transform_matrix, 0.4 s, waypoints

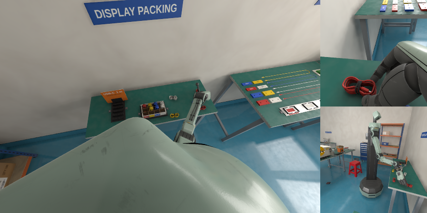R 722 358 805, 23 57 -79, 88 -47 -9, 16, tips 19 31 149, 20 80 151, 8 53 89, -14 48 80. Base. Head 56 59. Camera 68 56 1597, 29 43 -85, 83 -56 0
matrix: 0.420 0.878 0.230 0.722 0.669 -0.471 0.575 0.358 0.613 -0.088 -0.785 0.805; gripper: 0.016; thumb: 0.019 0.031 0.149; index: 0.020 0.080 0.151; middle: 0.008 0.053 0.089; ring: -0.014 0.048 0.080
base: 0.000 0.000 0.000
head: 0.972 1.024

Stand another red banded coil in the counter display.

matrix: 0.402 0.890 0.216 0.721 0.688 -0.449 0.571 0.357 0.605 -0.080 -0.792 0.812; gripper: 0.000; thumb: 0.020 0.041 0.147; index: 0.021 0.071 0.148; middle: 0.008 0.053 0.083; ring: -0.014 0.048 0.074
head: 0.971 1.024
